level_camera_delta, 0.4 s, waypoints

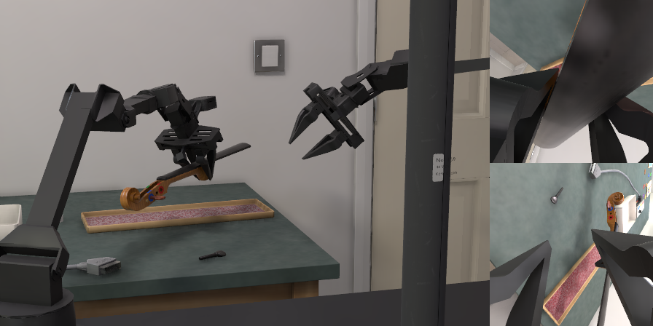R 105 259 1538, -74 65 -16, -63 -76 -14, 40. L -88 338 1678, 35 86 36, -82 9 56, 26. Camera 461, 0 18 98, 100 1 0

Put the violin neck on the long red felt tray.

R500500500 L483508530525542525490
